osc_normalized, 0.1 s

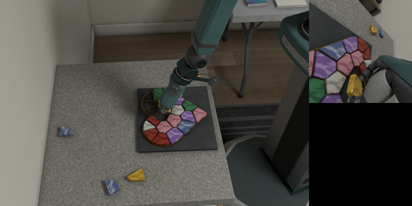R 525 -96 57, -3 -46 -89, 84 47 -27, 24, tips 16 19 124, 15 72 125, 7 45 63. Base. Camera 887 651 1063, -25 -59 -77, -92 39 0

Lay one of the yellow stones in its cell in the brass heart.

[0.000, 0.000, 0.000, 0.000, 0.000, 0.000, 0.81, 0.000, 0.000, 0.000, 0.000, 0.000, 0.000, 0.000, 0.000, 0.000, 0.000, 0.000, 0.000]
